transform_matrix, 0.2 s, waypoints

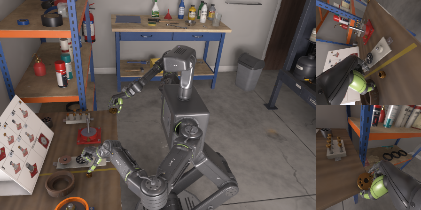R 353 -417 9, 32 33 -89, 73 -68 2, 36, tips 15 12 125, 15 81 126, 6 44 67, -10 40 60, -21 39 54. L 487 128 64, 51 14 -85, -25 97 0, 24, tips 15 -20 124, 15 -74 126, 7 -43 74, -10 -40 66, -21 -39 59. Base. Camera 370 1039 992, -18 -82 -54, -98 17 6
right matrix: 0.598 0.734 0.321 0.353 0.658 -0.679 0.327 -0.417 0.458 0.016 -0.889 0.009; gripper: 0.036; thumb: 0.015 0.012 0.125; index: 0.015 0.081 0.126; middle: 0.006 0.044 0.067; ring: -0.010 0.040 0.060; little: -0.021 0.039 0.054
left matrix: -0.825 -0.252 0.506 0.487 -0.213 0.968 0.136 0.128 -0.524 0.005 -0.852 0.064; gripper: 0.024; thumb: 0.015 -0.020 0.124; index: 0.015 -0.074 0.126; middle: 0.007 -0.043 0.074; ring: -0.010 -0.040 0.066; little: -0.021 -0.039 0.059
base: 0.000 0.000 0.000

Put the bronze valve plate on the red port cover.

right matrix: 0.598 0.734 0.322 0.353 0.658 -0.679 0.326 -0.417 0.458 0.017 -0.889 0.017; gripper: 0.021; thumb: 0.016 0.025 0.124; index: 0.016 0.068 0.125; middle: 0.006 0.044 0.065; ring: -0.010 0.041 0.057; little: -0.021 0.039 0.053
left matrix: -0.825 -0.252 0.505 0.487 -0.213 0.968 0.135 0.128 -0.523 0.004 -0.852 0.064; index: 0.015 -0.074 0.125; middle: 0.006 -0.043 0.074; little: -0.021 -0.039 0.060
